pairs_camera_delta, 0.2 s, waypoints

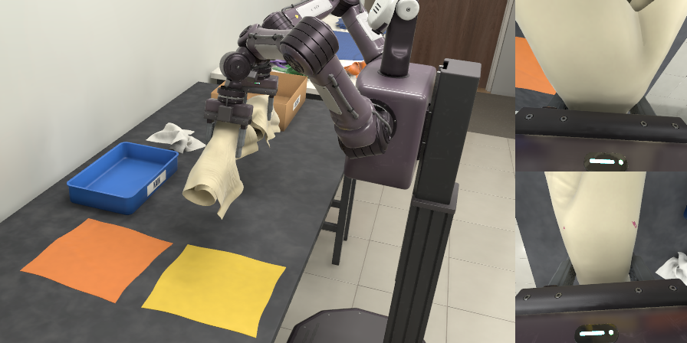R -3 -171 1714, -6 89 46, -99 -12 11, 64. L -85 -54 1423, -15 96 22, 97 18 -16, 67. Base. Camera 845, 6 -89 -45

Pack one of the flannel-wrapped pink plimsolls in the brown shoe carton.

R: position x=+0 y=+0 z=-1 rotation rx=+0.2 ry=+0.0 rz=+0.0 grip=-9 | L: position x=+0 y=+0 z=-1 grip=-10 | base forward=+1 left=-3 turn_left=-0.1
